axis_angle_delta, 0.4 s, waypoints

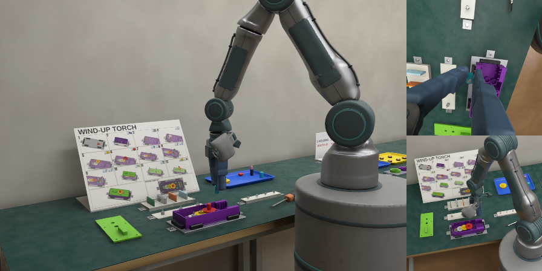R 383 167 888, 1 -1 -100, -95 31 -1, 14. Base. Camera -553 1026 1245, 76 -64 -15, -65 -76 -2

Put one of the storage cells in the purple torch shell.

position: -2.6 3.8 -1.0; rotation: 0.07 0.05 1.00 10.8; gripper: 0.9
base: 0.0 0.0 0.0
